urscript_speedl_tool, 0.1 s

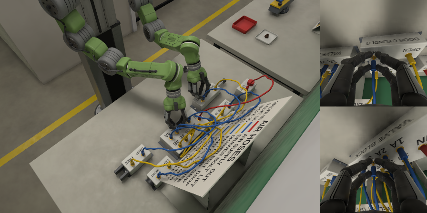R 61 855 477, 10 88 -46, 99 -3 15, 3, tips 19 -10 147, 18 10 146, -18 12 147, -18 -12 147. L 188 859 650, 27 89 -36, 80 -1 60, 4, tips 19 10 147, 18 -10 147, -18 -12 147, -18 12 147. Base. Camera 939, -1 83 56, 100 1 0

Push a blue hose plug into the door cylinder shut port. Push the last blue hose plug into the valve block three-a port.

speedl(in_tool([0.014, -0.004, 0.010, 0.00, 0.00, 0.00]), a=5) # right
rq_move(249) # right
set_thumb([0.000, 0.000, 0.000]) # right
set_index([0.000, 0.000, 0.000]) # right
set_middle([0.000, 0.000, 0.000]) # right
set_ring([0.000, 0.000, 0.000]) # right
speedl(in_tool([0.013, 0.003, 0.017, 0.00, 0.00, 0.00]), a=5) # left
rq_move(247) # left
set_thumb([0.000, 0.000, 0.000]) # left
set_index([0.000, 0.000, 0.000]) # left
set_middle([0.000, 0.000, -0.010]) # left
set_ring([0.000, 0.000, 0.000]) # left
set_base([0.000, 0.000, 0.00])
